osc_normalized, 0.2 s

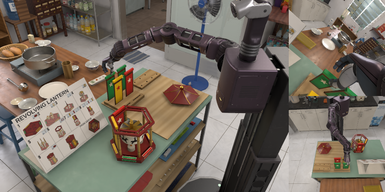R 653 -396 235, 0 0 -100, 81 -59 0, 27, tips 13 20 105, 20 59 106, 5 60 106, -9 33 55, -18 33 50. Base. Camera 405 853 1049, 3 -78 -62, -100 -3 0

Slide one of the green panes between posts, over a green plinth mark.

[-0.014, -0.065, -0.054, 0.000, 0.000, 0.000, 0.32, 0.000, 0.000, 0.000, 0.000, 0.000, 0.000, 0.000, 0.000, 0.000, 0.000, 0.000, 0.000, 0.000, 0.000, 0.000, 0.000, 0.000, 0.000]
